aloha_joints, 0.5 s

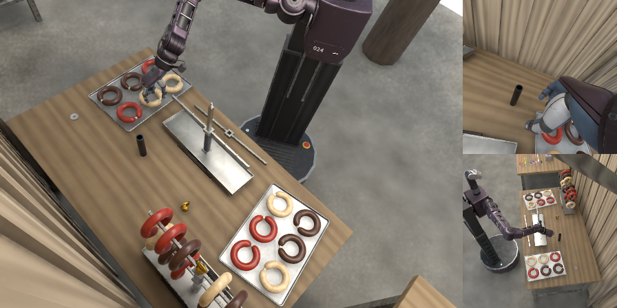R joints 59 100 -84 98 57 -33 76, 392 -551 219, 21 15 -97, 65 -76 2, 30, tips 13 10 105, 12 69 105, 5 37 62, -8 34 56, -18 33 50. Torso joints 709. Base. Camera 1097 -230 1158, -51 -1 -86, -22 97 12
[1.026, 1.752, -1.466, 1.711, 0.994, -0.567, 1.329, 0.38, 0.013, 0.010, 0.105, 0.012, 0.069, 0.105, 0.005, 0.037, 0.062, -0.008, 0.034, 0.056, -0.018, 0.033, 0.050, 0.709, 0.000, 0.000, 0.000]

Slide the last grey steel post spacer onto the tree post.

[0.963, 1.439, -1.509, 1.190, 1.198, -0.259, 1.411, 0.38, 0.013, 0.010, 0.105, 0.012, 0.069, 0.105, 0.005, 0.037, 0.063, -0.008, 0.034, 0.056, -0.018, 0.033, 0.049, 0.709, 0.000, 0.000, 0.000]
